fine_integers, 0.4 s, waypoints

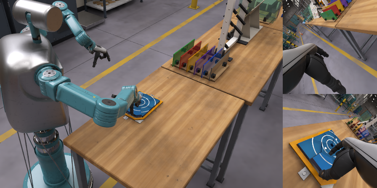R 471 -239 37, 0 0 -100, 76 64 0, 37, tips 15 12 124, 16 82 126, 6 45 63. L 447 197 104, 0 0 -100, -98 -22 0, 72, tips 15 12 123, 15 -105 124, 6 -44 74. Base. Camera -44 -1256 1028, 38 69 -61, 89 -46 3
47107,-23935,3719,-13251,-28479,50,3655,1533,1199,12449,1581,8225,12571,621,4483,6263,44653,19669,10384,-24536,19575,-3,7175,1544,1233,12300,1500,-10511,12381,615,-4373,7406,0,0,0

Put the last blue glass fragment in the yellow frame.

47126,-23911,3479,-13255,-28478,53,2227,1534,1498,12449,1581,7925,12570,622,4486,6254,44664,19689,10375,-24535,19575,-5,7204,1550,1235,12314,1504,-10533,12374,616,-4369,7361,13,-3,2
